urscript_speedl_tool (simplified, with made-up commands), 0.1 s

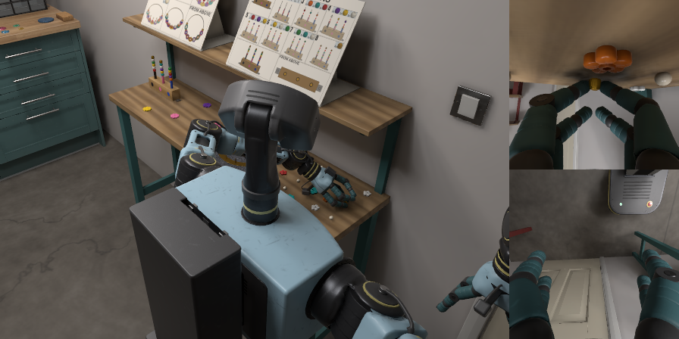R 391 635 439, 0 100 0, -64 0 77, 112, tips 19 -66 131, 19 66 131, -19 66 131, -19 -66 131. L 304 879 1066, 80 55 -26, 31 0 95, 9, tips 18 13 130, 19 -12 131, -19 -10 129, -19 9 129. Base. Camera 1706, 0 58 81, 100 -1 0

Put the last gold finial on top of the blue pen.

right: speedl(in_tool([0.000, 0.000, 0.000, 0.00, 0.00, 0.00]), a=5)
right: rq_move(0)
right: set_thumb([0.000, 0.000, 0.000])
right: set_index([0.000, 0.000, 0.000])
right: set_middle([0.000, 0.000, 0.000])
right: set_ring([0.000, 0.000, 0.000])
left: speedl(in_tool([-0.036, 0.010, -0.054, 0.00, 0.00, 0.00]), a=5)
left: rq_move(255)
left: set_thumb([0.000, 0.000, 0.000])
left: set_index([0.000, 0.000, 0.000])
left: set_middle([0.000, 0.000, 0.000])
left: set_ring([0.000, 0.000, 0.000])
set_base([0.000, 0.000, 0.00])
